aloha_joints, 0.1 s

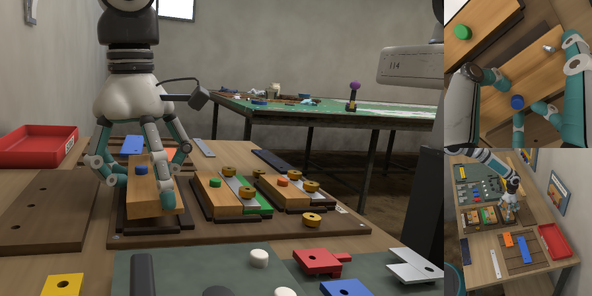R joints -7 57 77 3 51 4, 670 86 34, -10 2 -100, 100 2 -10, 40, tips 0 -29 133, 94 -31 143, 15 23 133, -15 23 133, -101 -33 139. Torso joints 782. Base. Camera 672 543 195, -24 -94 -23, -97 23 8
[-0.124, 0.998, 1.339, 0.047, 0.895, 0.073, 0.25, 0.000, -0.029, 0.133, 0.094, -0.031, 0.143, 0.015, 0.023, 0.133, -0.015, 0.023, 0.133, -0.101, -0.033, 0.139, 0.782, 0.000, 0.000, 0.000]

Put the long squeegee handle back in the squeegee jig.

[-0.124, 1.000, 1.339, 0.047, 0.893, 0.072, 0.16, 0.000, -0.020, 0.128, 0.089, -0.029, 0.145, 0.016, 0.015, 0.130, -0.017, 0.015, 0.131, -0.096, -0.031, 0.142, 0.782, 0.000, 0.000, 0.000]
